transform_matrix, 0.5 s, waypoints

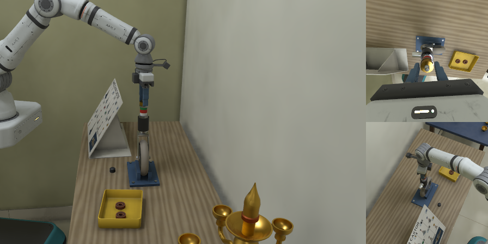R 674 -5 321, 0 0 -100, 42 -91 0, 39. Camera 893 -1371 767, -4 93 -36, 100 7 6
matrix: 0.907 0.422 0.004 0.674 0.422 -0.907 0.002 -0.005 0.004 0.000 -1.000 0.321; gripper: 0.039

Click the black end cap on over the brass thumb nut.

matrix: 0.913 0.409 0.004 0.662 0.409 -0.913 0.001 -0.010 0.004 0.001 -1.000 0.331; gripper: 0.046
